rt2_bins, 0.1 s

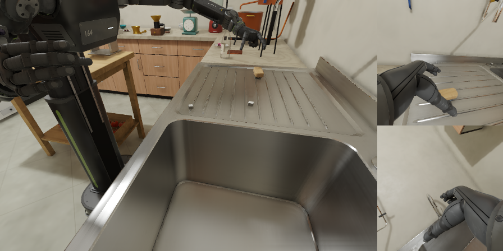R 368 -377 1137, 86 51 -2, 48 -79 38, 81, tips 13 -10 103, 18 89 104, 3 90 105, -11 90 102, -24 88 86. L 655 310 1017, 15 -75 -64, -99 -13 -8, 81, tips 13 11 103, 20 -89 104, 5 -89 105, -8 -33 56, -18 -32 50. Camera 592 -592 1203, -21 78 -58, 97 25 -2

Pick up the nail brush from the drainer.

0 128 128 128 128 128 128 0 128 128 128 128 128 128 128 128 128 128 128 128 128 128 128 134 128 124 134 131 125 0 128 128 128 128 128 128 128 128 128 128 128 128 128 128 128
